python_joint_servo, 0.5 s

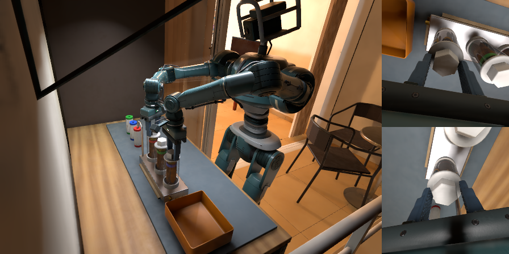R joints 78 26 -79 86 -100 94 119, 503 -104 196, 0 1 -100, 87 49 0, 49. L joints 110 19 -126 87 -67 64 -123, 500 96 196, 0 0 -100, 1 -100 0, 48. Torso joints 483. Base. Camera 824 744 671, -47 -77 -44, -87 49 7
right.servo_j([1.367, 0.461, -1.387, 1.501, -1.751, 1.644, 2.078])
right.gripper.move(0.049)
left.servo_j([1.915, 0.328, -2.191, 1.512, -1.177, 1.117, -2.144])
left.gripper.move(0.048)
torso.move(0.483)
base.move(0.000, 0.000, 0.000)

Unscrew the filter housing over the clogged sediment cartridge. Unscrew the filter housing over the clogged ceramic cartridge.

right.servo_j([1.360, 0.459, -1.391, 1.494, -1.753, 1.638, 2.073])
right.gripper.move(0.000)
left.servo_j([1.902, 0.326, -2.191, 1.503, -1.177, 1.116, -2.150])
left.gripper.move(0.000)
torso.move(0.482)
